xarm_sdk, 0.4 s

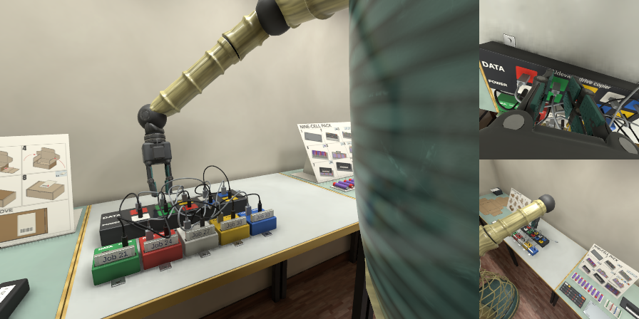R 779 -165 870, -27 11 -96, -35 -94 -1, 30. Base. Camera 153 178 1096, 65 -74 -20, -75 -66 -2
arm.set_servo_cartesian([778.8, -165.0, 869.5, -179.5, 16.8, -20.5])
arm.set_gripper_position(227)
base.move(0.0, 0.0, 0.0)

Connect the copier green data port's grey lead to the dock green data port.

arm.set_servo_cartesian([773.1, -225.4, 937.3, -179.9, 0.1, -35.5])
base.move(-0.1, 0.0, 0.0)
